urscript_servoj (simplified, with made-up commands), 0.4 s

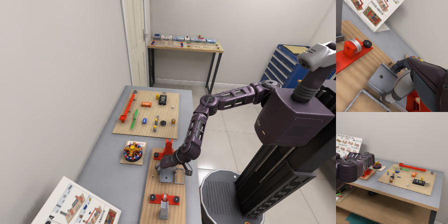R joints 79 -8 -99 66 46 -72 84, 553 160 897, -2 0 -100, 100 1 -2, 59, tips 13 3 105, 20 75 105, 5 75 105, -9 36 47, -18 35 43. Torso joints 683. Base. Camera 552 528 1614, 2 -75 -66, -100 -7 4
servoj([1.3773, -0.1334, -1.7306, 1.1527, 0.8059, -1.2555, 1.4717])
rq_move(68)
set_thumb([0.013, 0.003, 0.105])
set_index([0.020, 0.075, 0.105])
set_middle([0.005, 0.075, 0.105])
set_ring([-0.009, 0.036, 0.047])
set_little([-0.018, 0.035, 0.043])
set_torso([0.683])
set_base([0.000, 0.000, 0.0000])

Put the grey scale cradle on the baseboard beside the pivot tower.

servoj([1.3670, -0.1345, -1.7358, 1.1493, 0.7958, -1.2495, 1.4778])
rq_move(115)
set_thumb([0.013, 0.019, 0.104])
set_index([0.019, 0.066, 0.105])
set_middle([0.005, 0.069, 0.105])
set_base([0.000, 0.000, -0.0001])
